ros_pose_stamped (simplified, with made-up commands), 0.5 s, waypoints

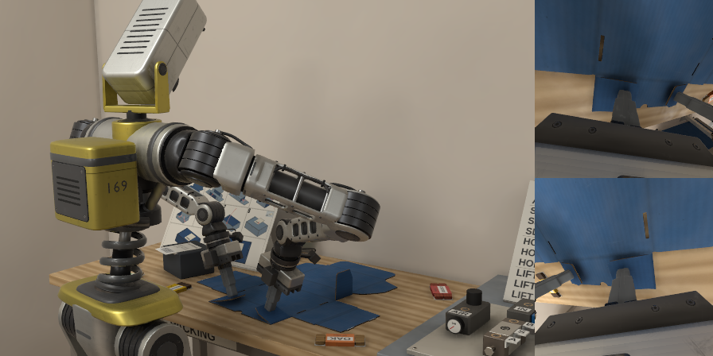R 339 -76 28, 0 37 -93, -1 -93 -37, 0. L 341 69 28, 0 -38 -93, -1 -93 38, 0. Base. Camera -778 -1269 617, 67 72 -17, 73 -69 -2
right_pose: {position: {x: 0.3391, y: -0.0765, z: 0.0277}, orientation: {x: -0.982, y: 0.004, z: 0.000, w: 0.190}}
right_gripper: {position: 0.0000}
left_pose: {position: {x: 0.3405, y: 0.0691, z: 0.0276}, orientation: {x: 0.981, y: -0.004, z: -0.001, w: 0.192}}
left_gripper: {position: 0.0000}
base: {forward: 0.0000, left: 0.0000, turn_left: 0.000}

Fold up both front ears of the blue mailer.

right_pose: {position: {x: 0.3394, y: -0.0905, z: 0.0529}, orientation: {x: -0.985, y: 0.004, z: -0.001, w: 0.172}}
right_gripper: {position: 0.0001}
left_pose: {position: {x: 0.3404, y: 0.0822, z: 0.0527}, orientation: {x: 0.985, y: -0.004, z: 0.000, w: 0.172}}
left_gripper: {position: 0.0007}
